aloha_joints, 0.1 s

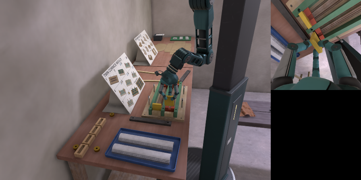R joints -92 -22 136 -22 -81 -149, 112 218 141, 0 0 -100, -53 -85 0, 21, tips 0 -20 153, 13 8 153, -18 10 153. Torso joints 829. Base. Camera -451 978 701, 65 -59 -47, -70 -71 -8
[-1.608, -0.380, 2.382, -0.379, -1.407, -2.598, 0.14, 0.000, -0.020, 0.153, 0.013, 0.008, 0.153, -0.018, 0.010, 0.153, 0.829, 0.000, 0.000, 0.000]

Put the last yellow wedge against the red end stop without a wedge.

[-1.625, -0.396, 2.353, -0.365, -1.357, -2.593, 0.04, 0.000, -0.018, 0.153, -0.002, -0.001, 0.144, -0.013, 0.007, 0.151, 0.829, 0.000, 0.000, 0.000]
